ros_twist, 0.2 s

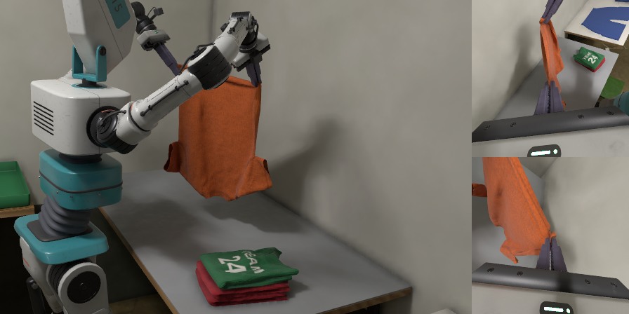R 563 -187 546, 61 36 -70, 79 -19 59, 4. L 423 72 545, 40 -54 -74, -85 -51 -9, 3. Base. Camera -509 -1384 725, 62 74 -27, 78 -63 8

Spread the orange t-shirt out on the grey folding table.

right_twist: {linear: {x: 0.024, y: -0.059, z: 0.011}, angular: {x: -0.24, y: 0.06, z: -0.01}}
right_gripper: {position: 0.005}
left_twist: {linear: {x: -0.066, y: -0.119, z: 0.008}, angular: {x: -0.29, y: 0.40, z: 0.21}}
left_gripper: {position: 0.000}
cmd_vel: {linear: {x: 0.000, y: 0.000}, angular: {z: 0.00}}
